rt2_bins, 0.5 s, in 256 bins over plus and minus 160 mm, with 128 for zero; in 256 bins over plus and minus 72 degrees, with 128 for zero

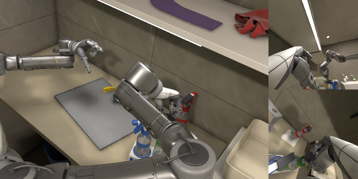R 654 -190 270, 1 -41 -91, 100 -4 3, 16, tips 16 32 134, 27 64 135, 6 66 135, -11 47 60. L 603 219 308, -11 -96 -27, -36 29 -89, 74, tips 9 10 133, 16 -113 134, 7 -47 81, -11 -43 72. Base. Camera 29 -606 976, 55 55 -63, 76 -65 10

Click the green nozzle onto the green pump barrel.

0 128 128 124 128 128 128 253 128 128 128 128 127 128 128 128 128 128 128 128 128 128 128 128 128 128 72 128 128 128 128 128 128 128 128 128 128 128 128 128 128 128
